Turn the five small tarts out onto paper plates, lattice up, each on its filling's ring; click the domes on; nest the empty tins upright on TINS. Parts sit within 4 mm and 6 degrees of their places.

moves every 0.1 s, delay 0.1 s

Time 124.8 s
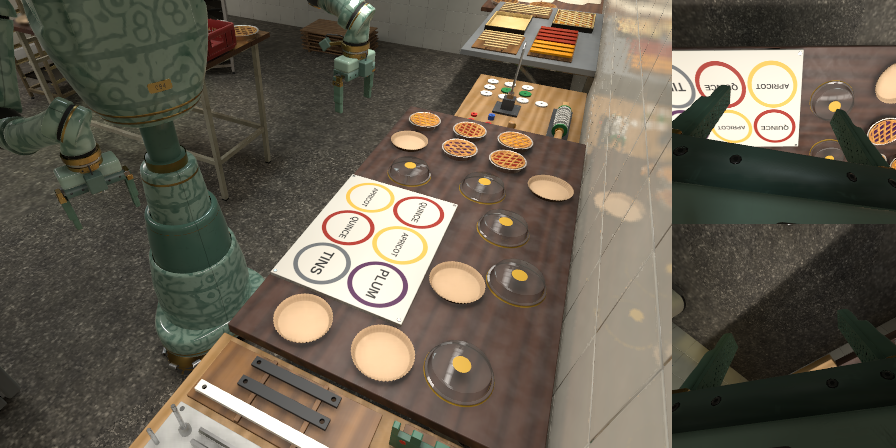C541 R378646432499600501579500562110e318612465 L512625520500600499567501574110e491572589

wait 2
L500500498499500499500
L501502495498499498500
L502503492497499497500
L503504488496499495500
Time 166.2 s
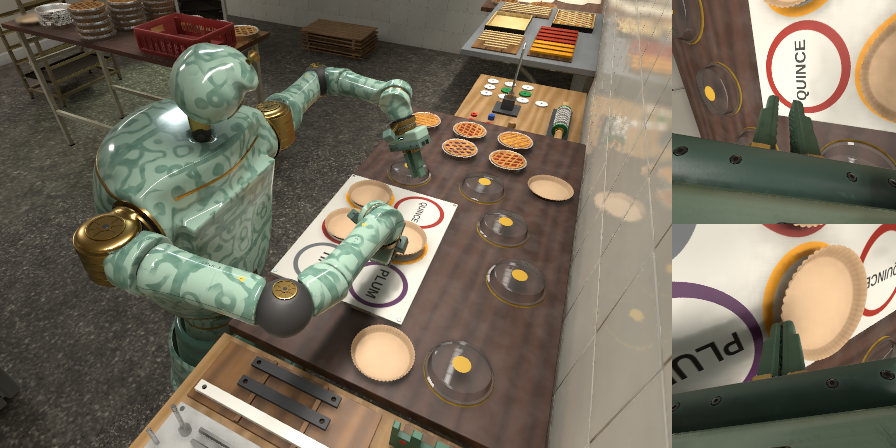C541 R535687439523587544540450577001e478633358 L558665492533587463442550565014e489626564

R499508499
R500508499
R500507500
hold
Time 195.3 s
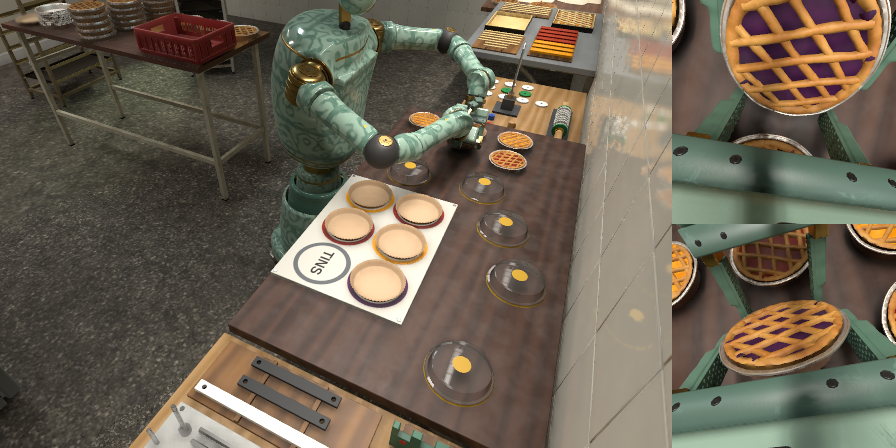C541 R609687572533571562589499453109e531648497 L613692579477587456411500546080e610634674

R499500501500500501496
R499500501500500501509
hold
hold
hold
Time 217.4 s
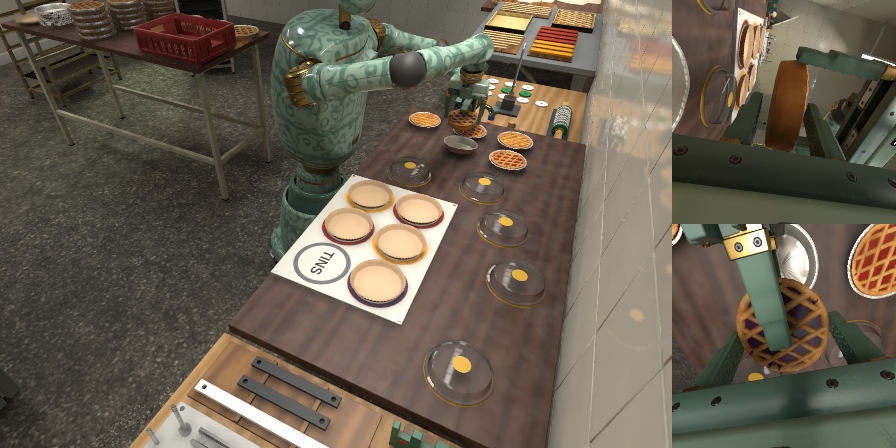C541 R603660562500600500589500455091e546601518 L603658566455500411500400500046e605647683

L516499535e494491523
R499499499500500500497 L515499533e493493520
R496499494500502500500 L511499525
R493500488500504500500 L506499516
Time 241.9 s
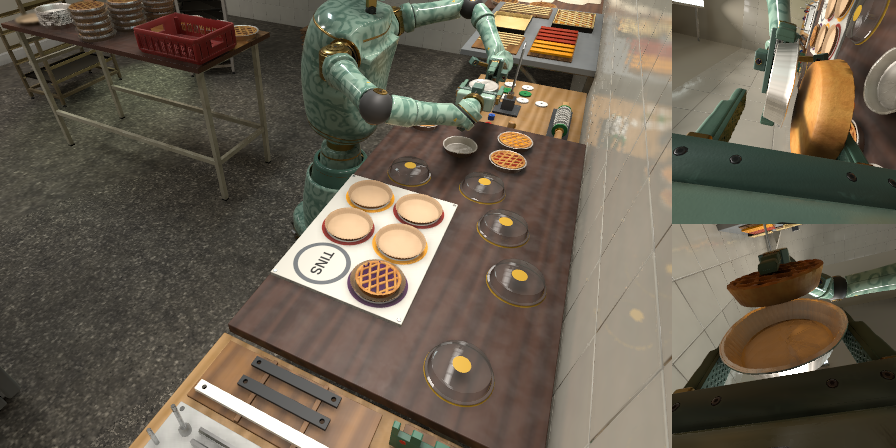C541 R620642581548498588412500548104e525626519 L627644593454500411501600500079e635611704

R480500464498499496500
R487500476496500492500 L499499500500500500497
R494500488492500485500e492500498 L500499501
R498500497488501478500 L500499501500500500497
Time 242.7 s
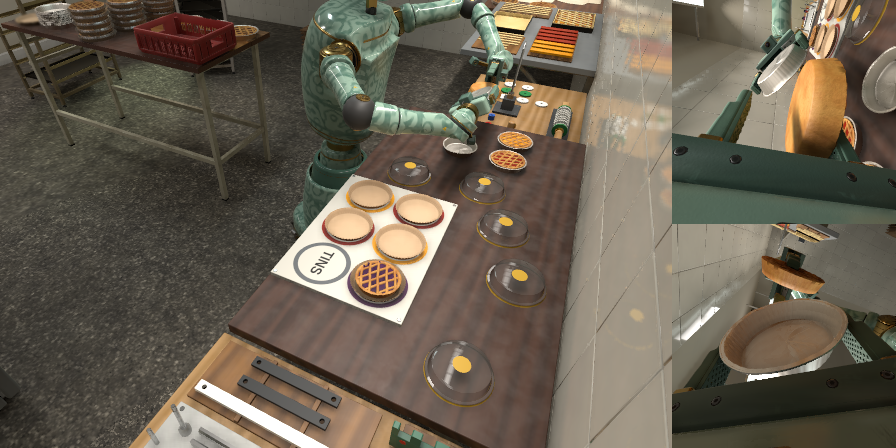C541 R614642570547498588436568536104e517631517 L628644595454501411500600501067e635611706

R500501502476501456500 L507504519
R501503504475501457500e500507501 L509505523500500500497
R503507508473501458500 L510506527e498509521
R504510513471500458500 L511507530500500500497e497511524
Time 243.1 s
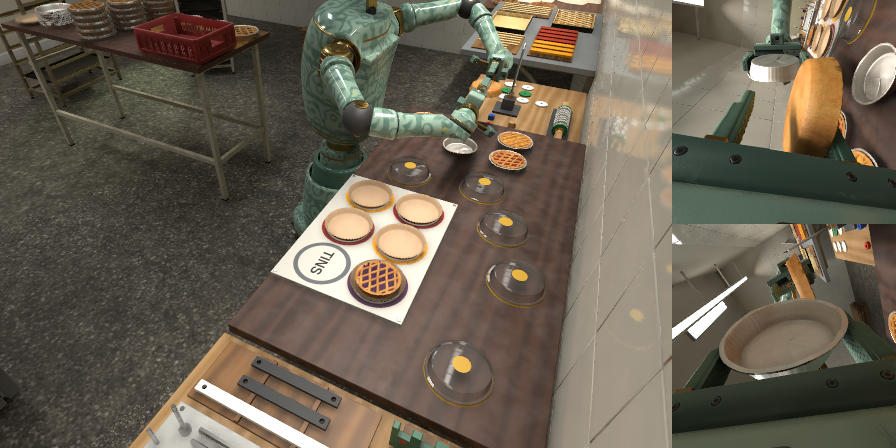C541 R615644571547502588493600502104e517635517 L632646604454501411501600501062e635614714

R506515518469497460500 L513508533e495509526
R507518521467495461500 L513508534500500500497e494511526
R508522524466493462500 L513508534
R509525527465491463500 L512506532499501500497
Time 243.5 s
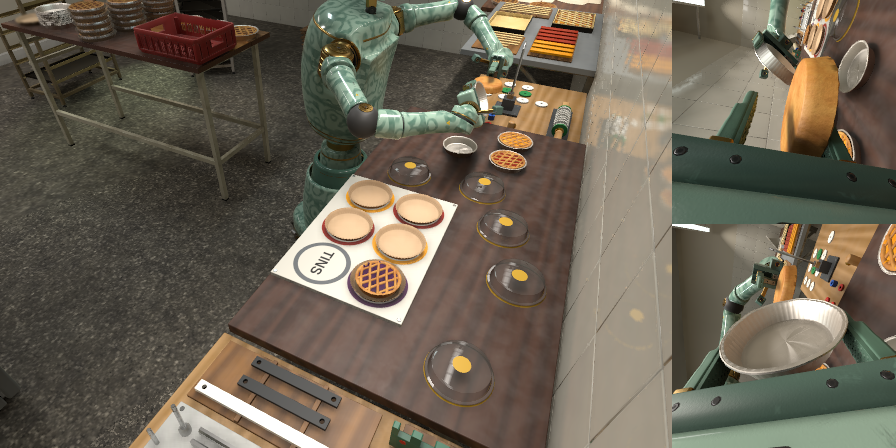C541 R618652580546518587550576458104e522637519 L638650619454501411500600501056e632619725

R510527529465489465500 L510506528
R510527529466487469500 L509506524500500500497e494509516
R510527529469487476500 L507504520e496509512
R510526529473489484500 L506502515500500500497
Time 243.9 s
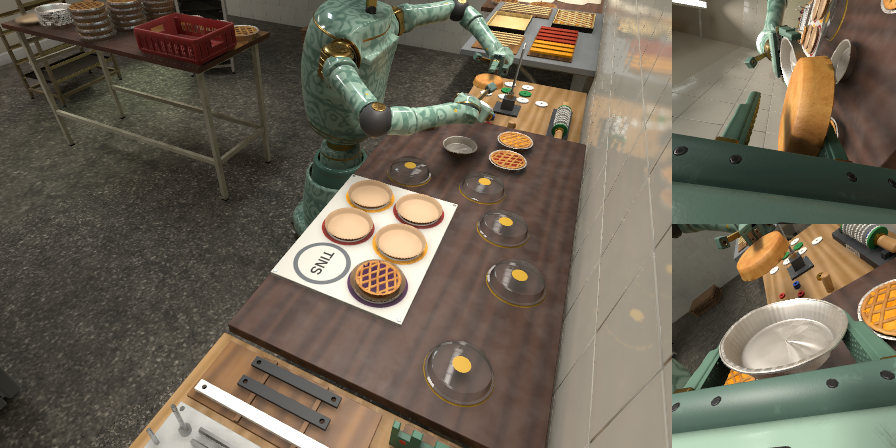C541 R623665593542540581583519447104e532636522 L643653629454500411500600500050e630622732

R509526528478492492500 L504501510
R509525527481494498500 L501501506500500500497
R508523525485497503500e531479518 L500500503
R507520521489500505500 L500499501500500500497
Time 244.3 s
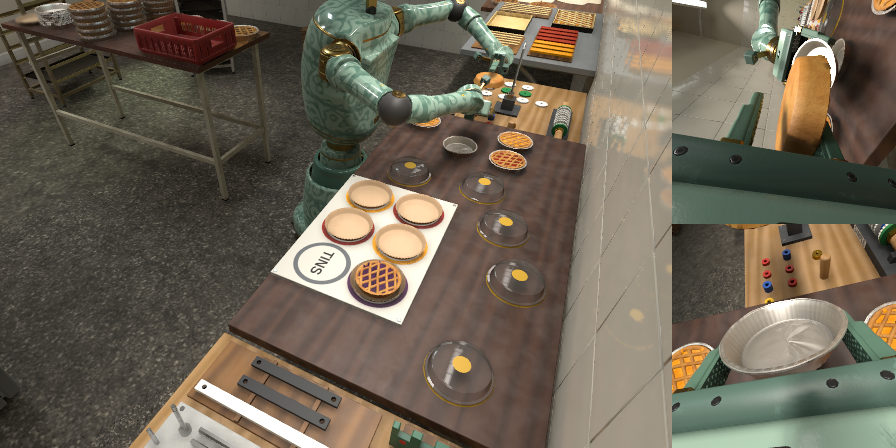C541 R627676604537560571589500454104e545629529 L644654632454500411500600500045e629622733

R505516516491500504500
R503512513493500503500 L499499499500500500497
R502508508496501502500
R501507505498500502500 L499499500500500500497
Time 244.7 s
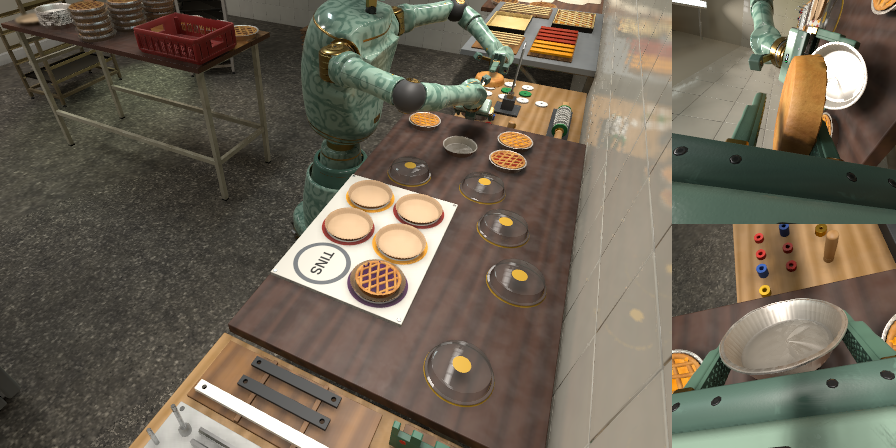C541 R629682610534569564588500453104e553625534 L644653632454500411500600500039e630622733

R500510503499500501500
R500512501 L499499500500500500497
R500511500
R499508500500500500510 L499499500500500500497
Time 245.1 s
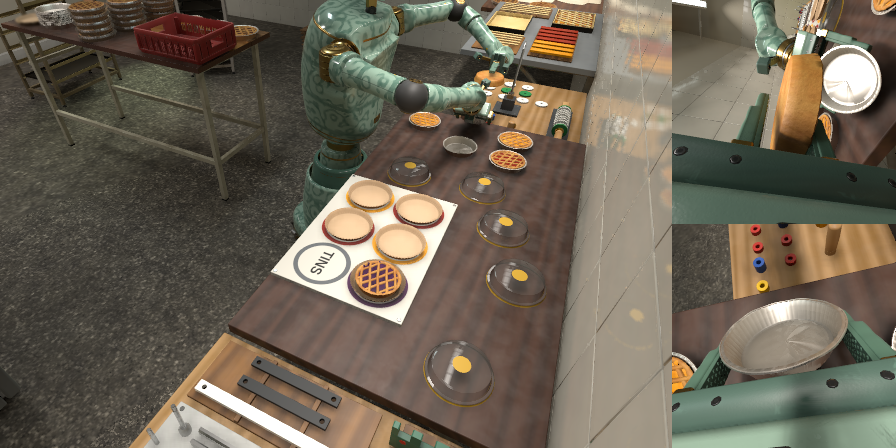C541 R629687610533570563588500453104e554627536 L644653632454501411500600500033e629622733

hold
L499499501500500500497
hold
L500499500500500500497
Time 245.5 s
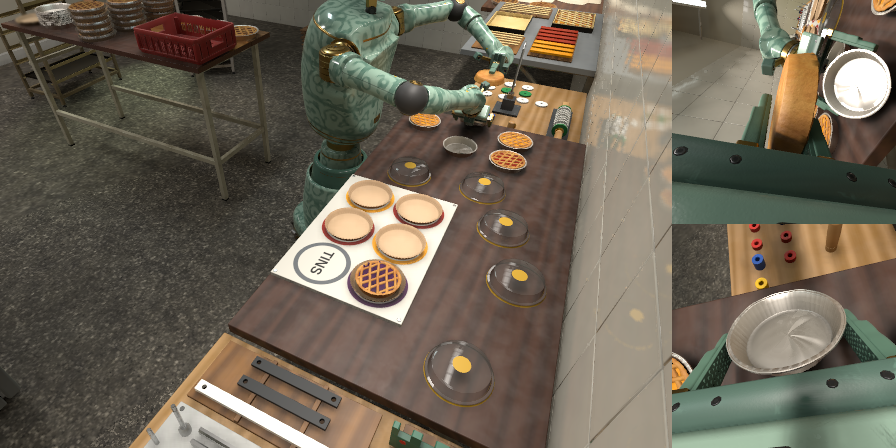C541 R629688610533570563588500453110e554628536 L644653632454501411500600500028e629622733

hold
L499500500500500500497
hold
L499499501499500500497
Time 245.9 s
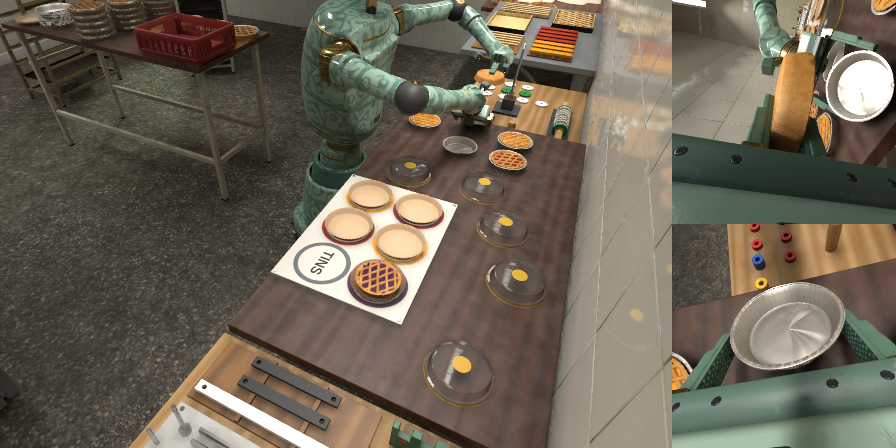C541 R629688610533570563588500453110e554628536 L644654632454501411500600501022e629622733

hold
L500499500500500500500
hold
R499500500499500500500 L499499500500500499497
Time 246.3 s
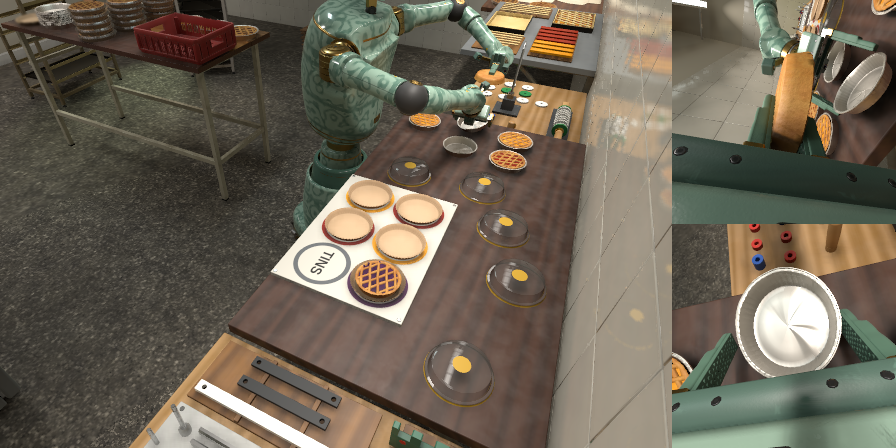C541 R629688610533570563588500453110e554628536 L644654632454500411500600500020e629622733

R498501498498500501500 L499499500499500497496
R497503495495500502500 L499499500497500494508
R495506492491500504500 L499499500494500488500
R494508491488500506500 L499499501491500482508
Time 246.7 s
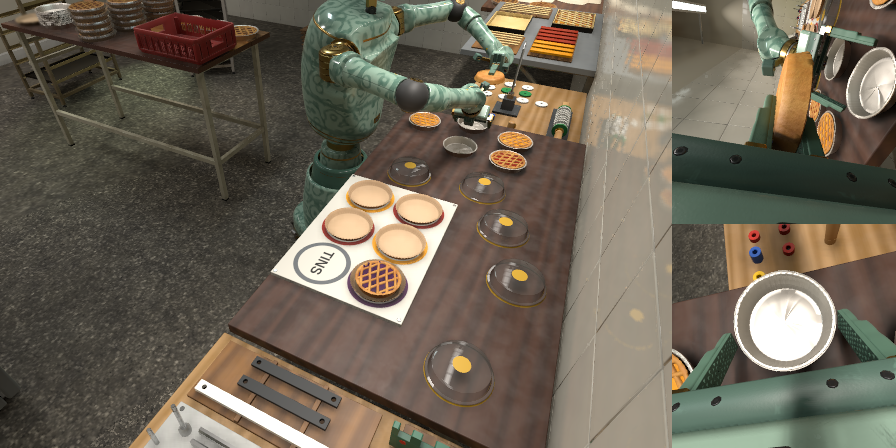C541 R628689608531576558588500453110e555624536 L644653632454501411510599495019e629623734

R494507491486500508500 L500500501487500475500
R494505492484500509500 L500499500484501469500
R495504493484500508500 L499499500482501464500
R496503494484500508500 L499499501480500461500
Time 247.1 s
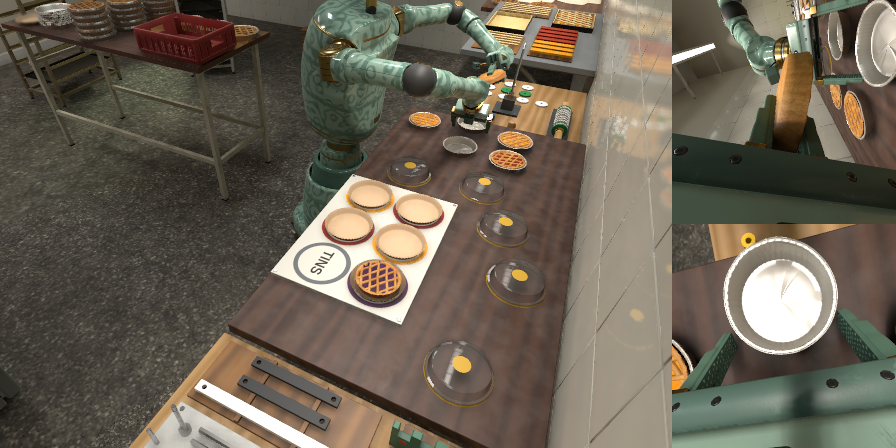C541 R626692604521590539588500453110e560615543 L644653632453500412552581473018e629627735

R497502495483500508500 L499499501479500459500
R497501497483500508500 L500500500480500459500
R497501497485500508500 L500500500480500459500e498506503
R497502495487500507500 L499499500479500459500
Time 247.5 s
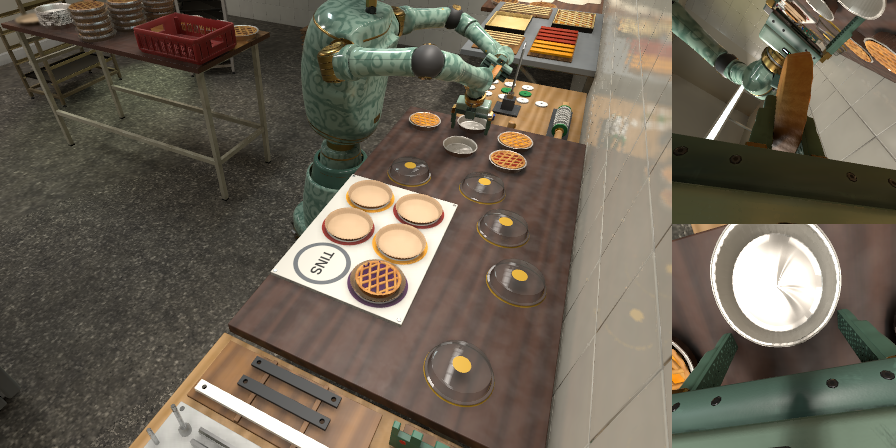C541 R625693602509598517588500453110e567607554 L644654632454500411586525455018e628631736

R497503494492500504500 L499499500479500458500
R496505494496500502500 L499499500479500458500
R495505493 L499499500480500459500
R495503492 L499499500480500459500
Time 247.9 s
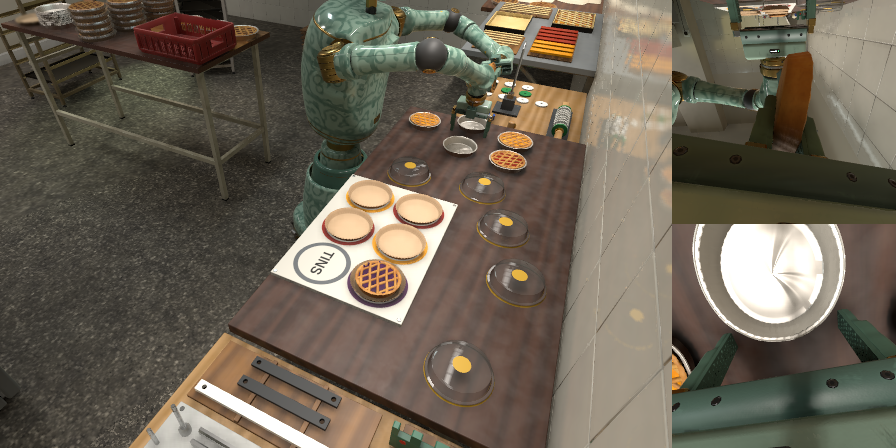C541 R623694599504600508588500453110e568606557 L644653632454500411580457458018e627635737

R495496492e496493496 L499499500479500459500e499507500
R495490492e494489496 L499499500479501459500
R497480495 L499499500481501461500
R498474498501499499500 L499500500483500465500
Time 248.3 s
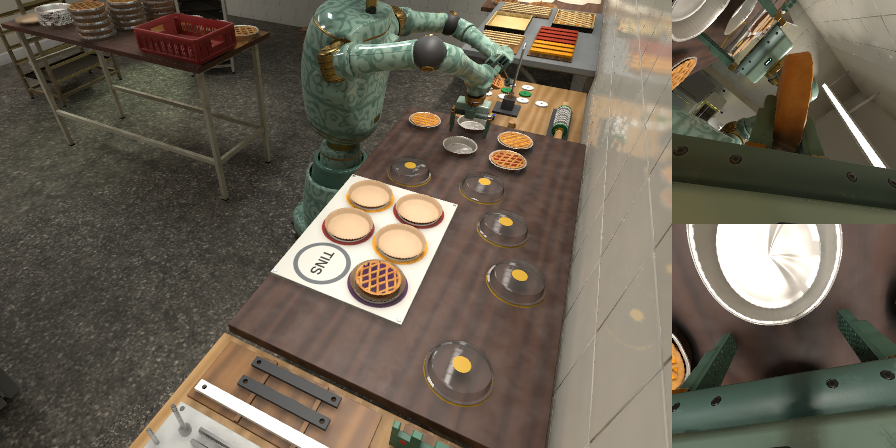C541 R622690596505600509588500453110e566602555 L644653632453501412538410479018e626638737

R502469507 L500500500485500471500
R507467516 L500499500488500477500
R508471518 L500499501492500484500
R507478516 L499499501495500490500
